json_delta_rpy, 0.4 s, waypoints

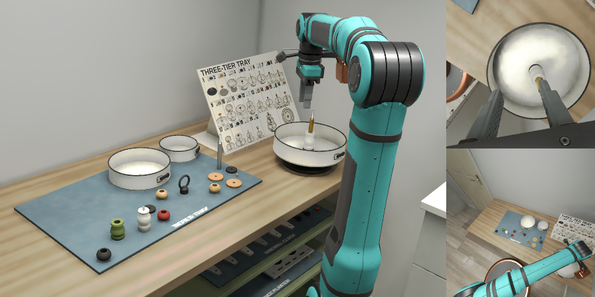R 596 37 979, 0 0 -100, 100 9 0, 46. Camera -835 310 1497, 90 -2 -43, 0 -100 4

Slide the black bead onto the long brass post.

{"arm": {"position": {"x": -122.0, "y": 123.1, "z": -26.2}, "rotation": {"roll": 0.2, "pitch": 0.0, "yaw": 2.5}}}
